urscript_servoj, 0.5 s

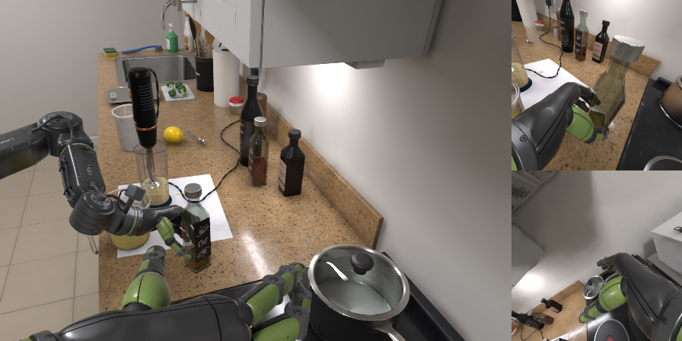R joints 75 64 -21 111 -103 74 -84, 492 -272 395, 48 81 -33, 86 -51 0, 96, tips 15 -12 123, 21 106 124, 4 106 125, -13 107 122, -28 104 102. L joints 89 43 -98 124 26 -86 157, 535 127 58, 59 -44 -68, -61 -80 0, 51, tips 16 -14 125, 21 -77 126, 4 -83 126, -13 -75 122, -27 -77 109. Torso joints 379. Camera 436 -486 624, 30 80 -52, 94 -33 3
servoj([1.3163, 1.1167, -0.3680, 1.9309, -1.7930, 1.2959, -1.4591]) # right
rq_move(0) # right
set_thumb([0.015, -0.012, 0.123]) # right
set_index([0.021, 0.106, 0.124]) # right
set_middle([0.004, 0.106, 0.125]) # right
set_ring([-0.013, 0.107, 0.122]) # right
set_little([-0.028, 0.104, 0.102]) # right
servoj([1.5479, 0.7533, -1.7142, 2.1691, 0.4581, -1.5053, 2.7375]) # left
rq_move(120) # left
set_thumb([0.016, -0.014, 0.125]) # left
set_index([0.021, -0.077, 0.126]) # left
set_middle([0.004, -0.083, 0.126]) # left
set_ring([-0.013, -0.075, 0.122]) # left
set_little([-0.027, -0.077, 0.109]) # left
set_torso([0.379])

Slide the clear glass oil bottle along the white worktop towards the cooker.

servoj([1.5472, 0.7539, -1.7144, 2.1692, 0.4582, -1.5034, 2.7373]) # left
rq_move(26) # left
set_thumb([0.015, 0.005, 0.125]) # left
set_index([0.022, -0.098, 0.126]) # left
set_middle([0.004, -0.100, 0.126]) # left
set_ring([-0.013, -0.098, 0.122]) # left
set_little([-0.027, -0.099, 0.105]) # left
